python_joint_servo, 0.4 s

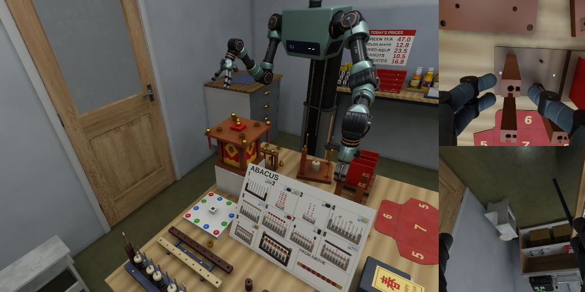R joints 16 0 126 0 -107 -90, 542 -238 378, 56 0 -83, 0 100 0, 126, tips 0 -75 146, 12 74 147, -12 74 147. L joints 33 36 49 30 -88 -6, 523 563 170, 0 0 -100, -96 -29 0, 34, tips 0 26 145, 12 -25 147, -12 -25 147. Torso joints 935. Base. Camera 1302 938 795, -45 -73 -52, -82 56 -8
right.servo_j([0.278, 0.007, 2.193, 0.006, -1.869, -1.566])
right.gripper.move(0.126)
right.move_thumb(0.000, -0.075, 0.146)
right.move_index(0.012, 0.074, 0.147)
right.move_middle(-0.012, 0.074, 0.147)
left.servo_j([0.578, 0.629, 0.850, 0.518, -1.534, -0.104])
left.gripper.move(0.034)
left.move_thumb(0.000, 0.026, 0.145)
left.move_index(0.012, -0.025, 0.147)
left.move_middle(-0.012, -0.025, 0.147)
torso.move(0.935)
base.move(0.000, 0.000, 0.000)

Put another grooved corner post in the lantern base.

left.servo_j([0.614, 0.595, 0.717, 0.483, -1.440, -0.136])
left.gripper.move(0.023)
left.move_thumb(0.000, 0.021, 0.145)
left.move_index(0.012, -0.019, 0.147)
left.move_middle(-0.012, -0.020, 0.147)
